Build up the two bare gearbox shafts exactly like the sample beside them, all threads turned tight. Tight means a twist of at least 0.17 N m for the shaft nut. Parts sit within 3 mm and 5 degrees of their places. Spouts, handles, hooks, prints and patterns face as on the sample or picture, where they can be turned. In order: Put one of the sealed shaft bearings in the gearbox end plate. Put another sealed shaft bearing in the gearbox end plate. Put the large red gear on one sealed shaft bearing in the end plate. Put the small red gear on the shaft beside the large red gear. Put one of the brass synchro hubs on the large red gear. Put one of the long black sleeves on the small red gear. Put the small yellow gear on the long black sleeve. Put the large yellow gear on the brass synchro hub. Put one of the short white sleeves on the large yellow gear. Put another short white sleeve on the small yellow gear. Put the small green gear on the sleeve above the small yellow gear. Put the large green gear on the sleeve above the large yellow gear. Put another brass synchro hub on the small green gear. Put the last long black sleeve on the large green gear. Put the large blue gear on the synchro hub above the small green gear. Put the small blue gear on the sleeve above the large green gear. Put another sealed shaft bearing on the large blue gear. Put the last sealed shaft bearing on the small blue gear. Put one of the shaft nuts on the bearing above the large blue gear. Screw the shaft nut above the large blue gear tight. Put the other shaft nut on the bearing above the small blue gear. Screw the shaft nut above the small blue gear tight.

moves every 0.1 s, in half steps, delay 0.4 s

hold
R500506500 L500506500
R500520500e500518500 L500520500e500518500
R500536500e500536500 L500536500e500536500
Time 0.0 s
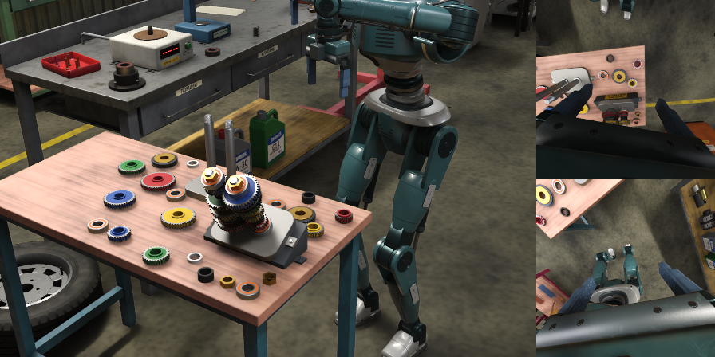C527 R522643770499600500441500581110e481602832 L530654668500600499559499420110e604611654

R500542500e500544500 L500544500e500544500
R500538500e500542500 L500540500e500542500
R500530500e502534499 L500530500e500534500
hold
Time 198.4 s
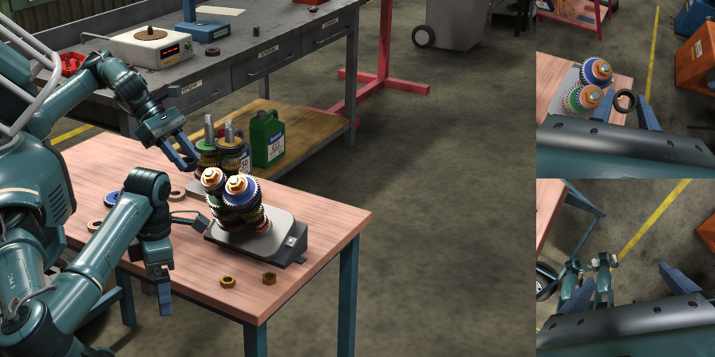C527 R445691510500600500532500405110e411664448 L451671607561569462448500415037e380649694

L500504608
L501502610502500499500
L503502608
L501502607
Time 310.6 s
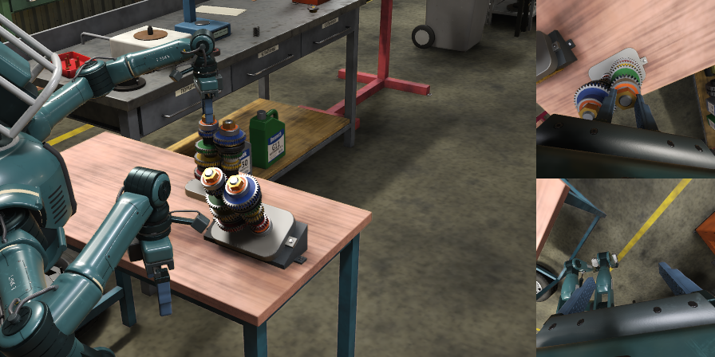C527 R444691510500600500532500405110e412664448 L451688704499600500473500596031e379654695

L500500500500406500500
L500500500500396500500
L500500500499390498500
L500500500499390498500
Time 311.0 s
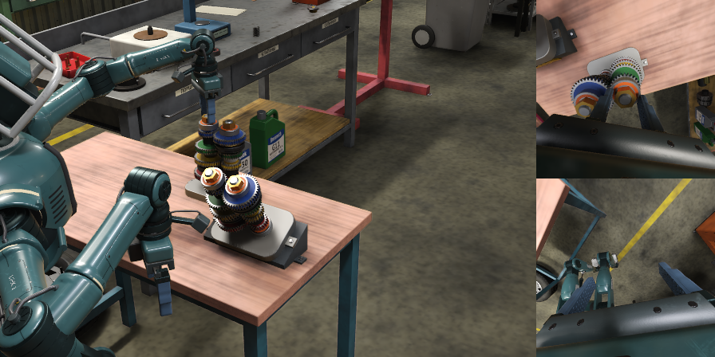C527 R445691510500600500532500405110e412664448 L451687705500600500446499584043e379654695

L500500500500390500500
L500500500500388500500
L502500499500388500500
L500500500500390500500
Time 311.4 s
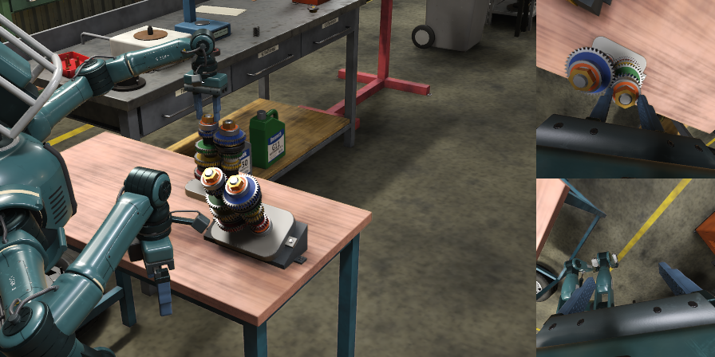C527 R445691510500600500532500405110e412664448 L451687705500600500402500520043e379653695

L500500500500390500500
L500500500500390500500
L500500500500390500500e497494500
L500500500500390500500
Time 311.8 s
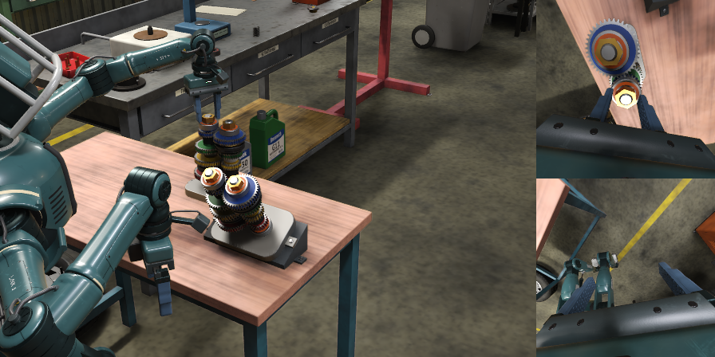C527 R445691510500600500532500405110e412664448 L451687705500600500419500441043e379654695

L500500500500390500500
L500500500500388500500
L500500500500390500500
L500500500500390500500
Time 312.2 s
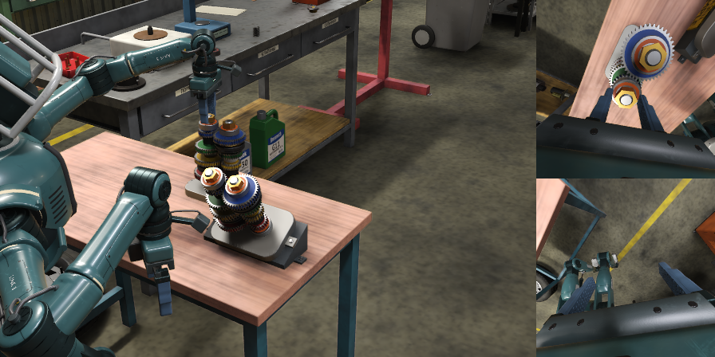C527 R445691510500600500532500405110e412664448 L451687705500600500488500401043e379653695

L500500500500388500500
L500500500500388500500
L500500500500390500500e497494500
L500500500500390500500
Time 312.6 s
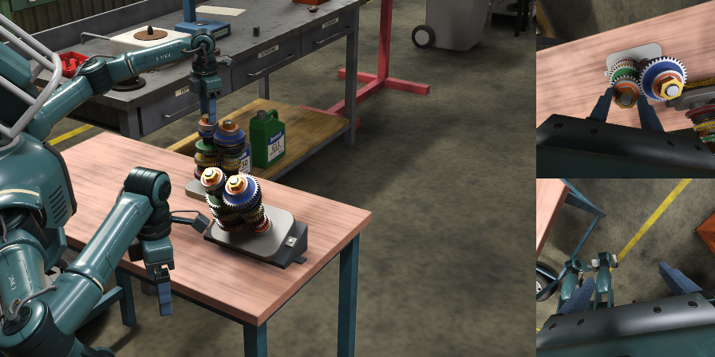C527 R445691510500600500532500405110e412664448 L451687705500600500565500424043e379653695

L500500500500390500500
L500502500500392500500
L500500500500398500500
L500500500500414500483
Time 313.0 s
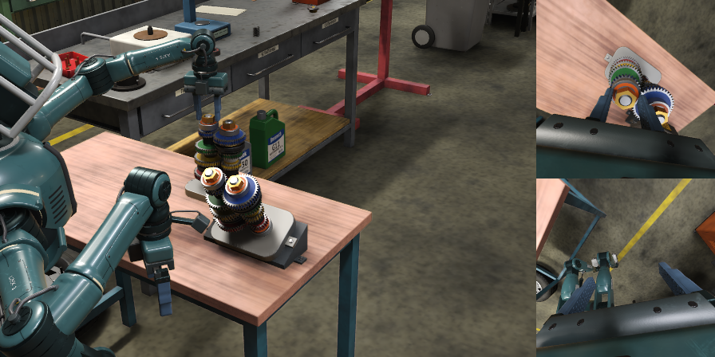C527 R445691510500600500532500405110e412664448 L451687705500600500600500497043e379652695

L500500500500446500500
hold
L500500500500526500500
L500500500500564500500
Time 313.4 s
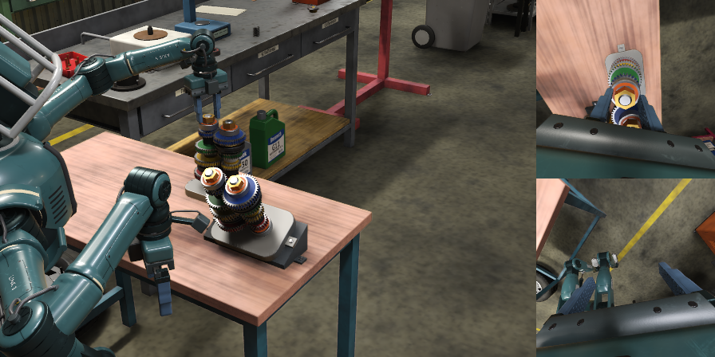C527 R445691510500600500532500405110e412664448 L451687705500600500581500559043e379652695

L500500500500588500500
L500500500500600500492
L500500500500602500500
L500500500500604500500
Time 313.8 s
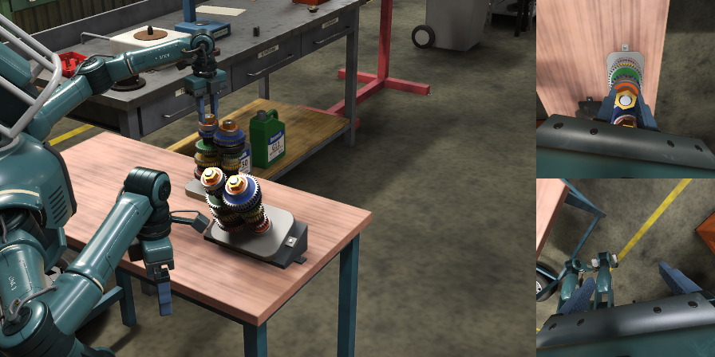C527 R445691510500600500532500405110e412664448 L451687705500600500580500560031e379652695

L500500500500604500500e497496500
L500500500500604500500
L500500500500604500500
L500500500500604500500
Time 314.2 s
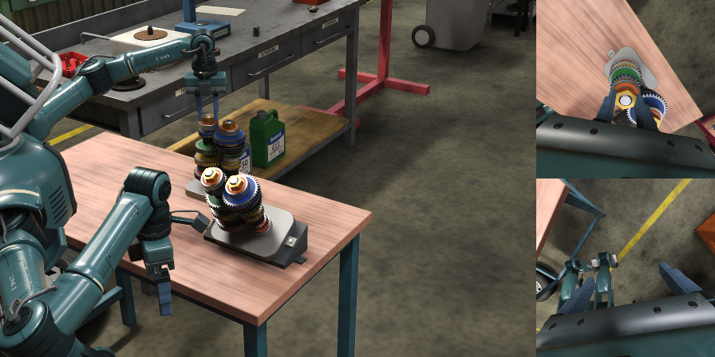C527 R445691510500600500532500405110e412664448 L451688705500600500598500482031e379653695

L497500500500604500500
L497500500500602500500
L497500500500602500500
L498500501500604500500
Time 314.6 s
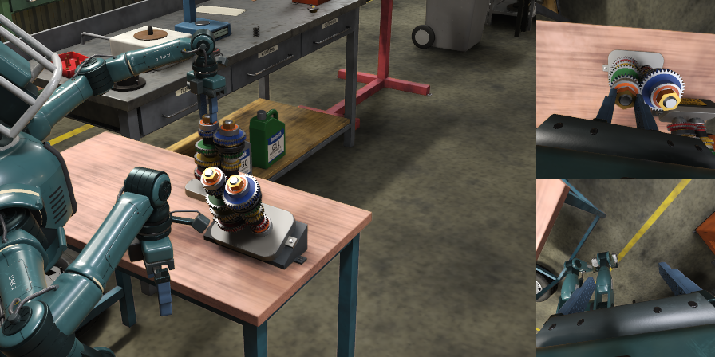C527 R445691510500600500532500405110e412664448 L451688705500600500557500418031e379653695

L498500501500604500500
L498500501500604500500
L498500501500604500500
L498500501500604500500
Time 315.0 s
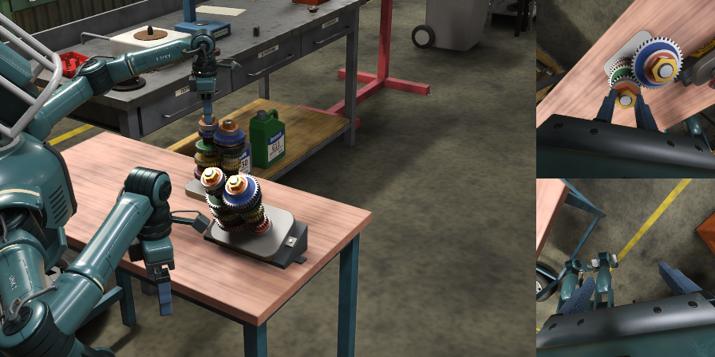C527 R445691510500600500532500405110e412664448 L451688704500600500484500401031e379653695

L498500501500602500500
L498500501500602500500e497492500
L498500501500604500500
L498500501500604500500
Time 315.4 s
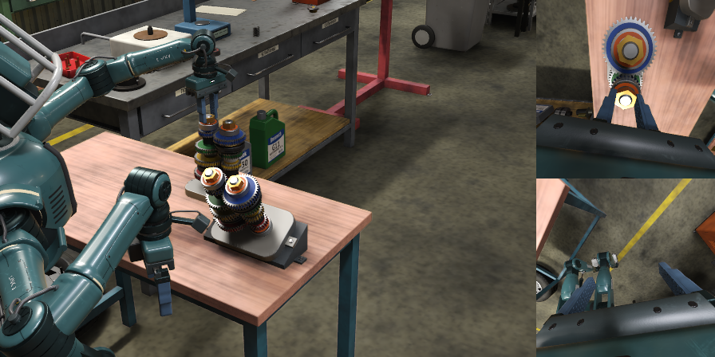C527 R445691510500600500532500405110e412664448 L451688704500600500425500433031e379654695

L498500501500604500500
L498500501500604500500
L498500501500604500500
L498500501500602500500
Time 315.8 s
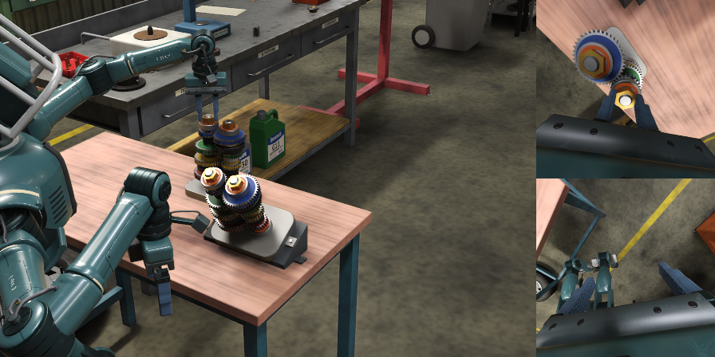C527 R445691510500600500532500405110e412664448 L451688704500600500400500504031e379653695

L498500501500594500500
L500500500500580500500
L500498500500548500500
hold
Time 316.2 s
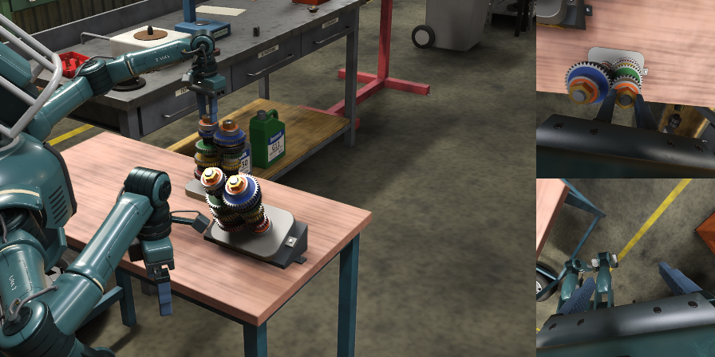C527 R445691510500600500532500405110e412664448 L451688704500600500439500579031e379654695

hold
hold
hold
hold
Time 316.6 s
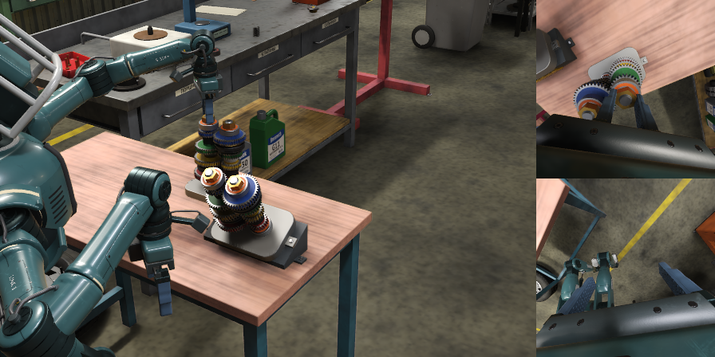C527 R445691510500600500532500405110e412664448 L451688704500600500473500596031e379654695

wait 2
L500496500500496500512
L500496500500488500500
L500498500500460500500
L500502500500428500500
L500502500500406500500
L500500500500396500500
L500500500500390500500
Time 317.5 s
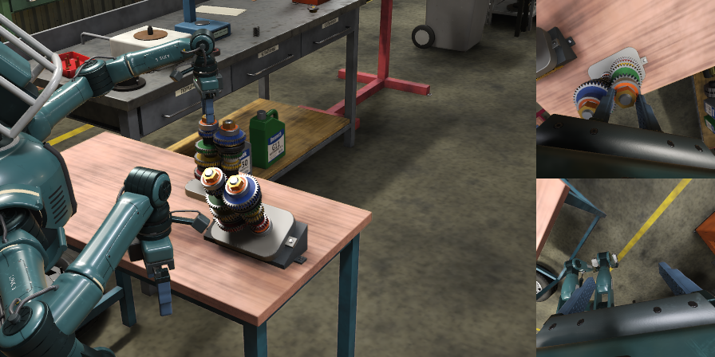C527 R445691510500600500532500405110e412664448 L451687704500600500465500594043e379654695

L500500500500388500500e497494500
L500500500500388500500
L500500500499388498500
L500500500499390498500
